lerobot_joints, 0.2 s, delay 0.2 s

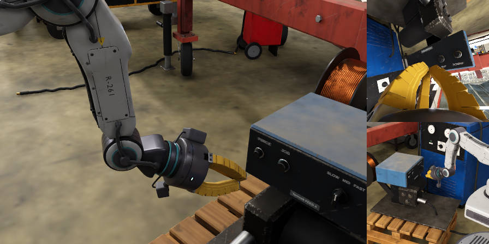R joints 12 69 106 -58 1, 650 -122 362, 87 -18 -46, 21 98 1, 1. Torso joints 276. Camera 305 -583 817, 38 78 -50, 90 -44 0
{"j1.pos": 11.7, "j2.pos": 69.4, "j3.pos": 105.8, "j4.pos": -58.0, "j5.pos": 0.5, "grip.pos": 1, "t1.pos": 276.1}

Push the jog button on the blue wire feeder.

{"j1.pos": 12.0, "j2.pos": 84.0, "j3.pos": 87.8, "j4.pos": -71.2, "j5.pos": 0.1, "grip.pos": 1, "t1.pos": 276.1}
